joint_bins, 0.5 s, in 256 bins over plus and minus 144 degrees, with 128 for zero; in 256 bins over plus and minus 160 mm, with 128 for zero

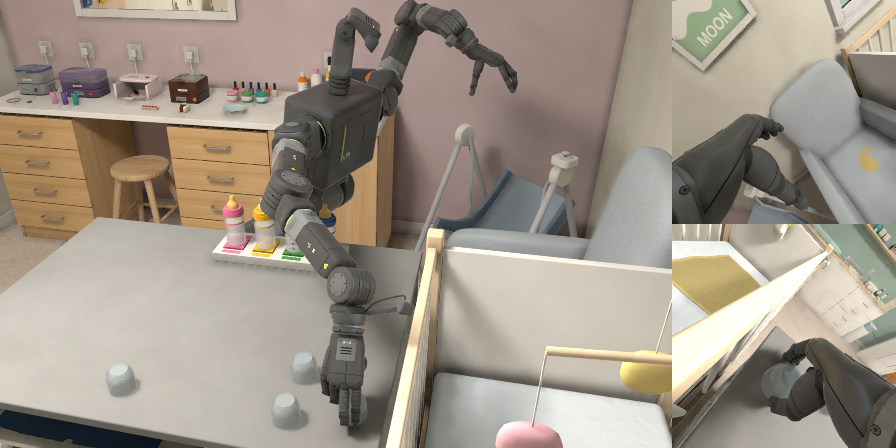R joints 102 58 -117 36 82 -51 53, 563 -721 22, 0 0 -100, 44 -90 0, 46, tips 15 17 124, 24 78 125, 6 79 125, -10 40 63, -21 39 57. L joints 20 130 26 126 102 -67 63, 401 287 346, 17 4 -98, -96 -20 -17, 96, tips 15 12 123, 21 -106 124, 4 -106 125, -13 -107 122, -28 -104 102. Torso joints 186. Base. Camera 1013 -1412 848, -50 72 -47, 83 56 -2

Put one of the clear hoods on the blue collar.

141 145 129 157 119 126 120 84 128 130 127 128 127 128 128 126 128 128 129 124 128 128 125 128 128 128 128 128 128 128 255 128 128 128 128 128 128 128 128 128 128 128 128 128 128 128 128 128 128 128
